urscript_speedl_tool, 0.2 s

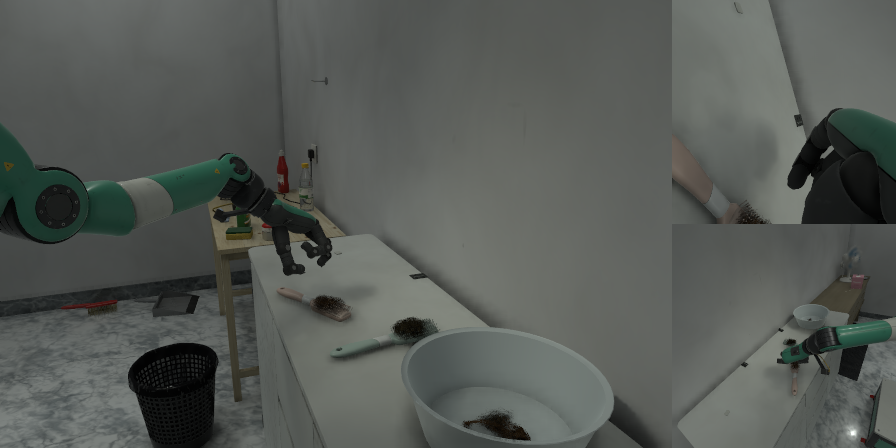R -57 389 995, 38 85 -36, 69 0 73, 24, tips 24 27 133, 25 89 135, 9 54 93. Camera 477, -1 28 96, 100 3 0

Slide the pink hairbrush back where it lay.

speedl(in_tool([0.080, 0.000, 0.096, 0.01, 0.18, 0.01]), a=5)
rq_move(211)
set_thumb([0.000, 0.003, -0.005])
set_index([-0.001, -0.007, -0.003])
set_middle([0.000, 0.000, -0.011])
